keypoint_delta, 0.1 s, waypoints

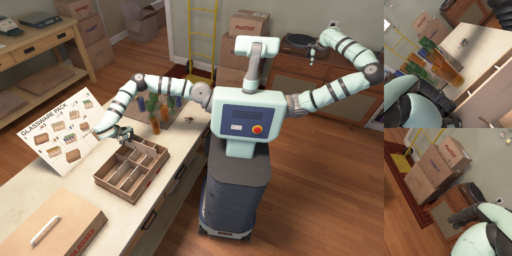R 658 614 1137, 0 100 0, 15 0 99, 81, tips 13 -10 103, 18 89 104, 3 90 105. L -329 846 750, 5 100 4, -41 6 -91, 0, tips 13 -33 104, 18 -43 105, 4 -45 105. Base. Camera 1768, -1 71 70, 100 1 0

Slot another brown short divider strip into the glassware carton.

R500500500500500500500500500 L504516499496501502496501502t501492497i498506498m500502499 B500500500
